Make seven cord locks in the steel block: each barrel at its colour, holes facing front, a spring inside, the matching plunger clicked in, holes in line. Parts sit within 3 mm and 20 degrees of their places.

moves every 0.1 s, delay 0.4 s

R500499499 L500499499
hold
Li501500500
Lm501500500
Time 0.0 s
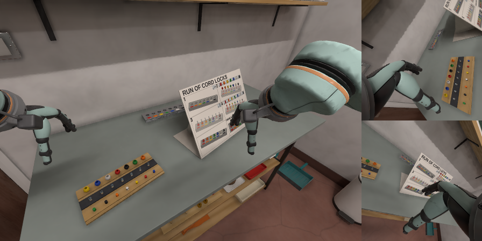C536 R535559321500600500489500599081t513490603i518589604m503590605e610521279 L430560312500600500511500401081t513510603i520411604m505411605e371536251 E494528

Li502500500m502500500
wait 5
B501497499
B504489498
B509478497
R506500501 L506498501 B513467495
B517458493
B520451492
B522445491
B523441490
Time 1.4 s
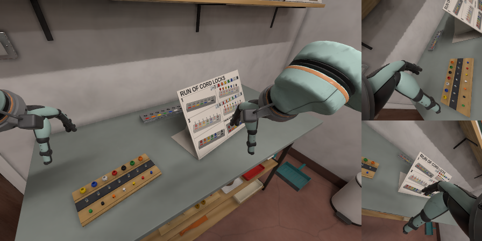C536 R536559321501600500489500599081t513490603i518589604m503590605e613521280 L431560313501600500511500401081t513510603i520411604m505411605e374536253 E494528

B523440490
B522441490
B522444491
L500498498 B520449492
B517457493
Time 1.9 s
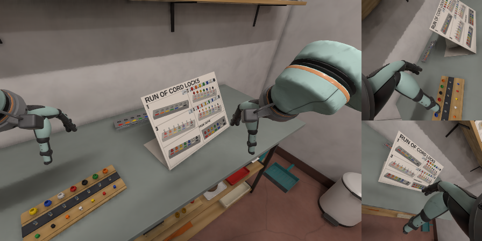C536 R535559321500600500489500599081t513490603i518589604m503590605e611521279 L431560312500600500510500401081t513510603i520411604m505411605e372536251 E494528

B514465494
B510475496
B505486498
hold
hold
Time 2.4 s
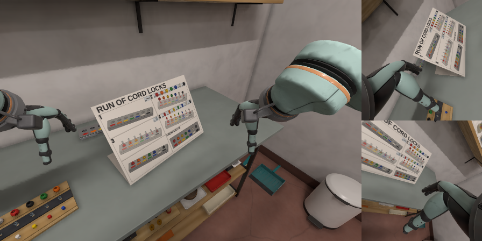C536 R535559320500600500489500599081t513490603i518589604m503590605e609521278 L430559312500600500511500401081t513510603i520411604m505411605e370536250 E494528

hold
hold
hold
hold
hold
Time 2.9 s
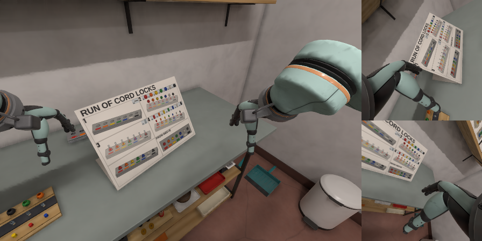C536 R534559320500600500489500599081t513490603i518589604m503590605e610521279 L430559312500600500511500401081t513510603i520411604m505411605e371536250 E494528

hold
hold
hold
E506501
E525504
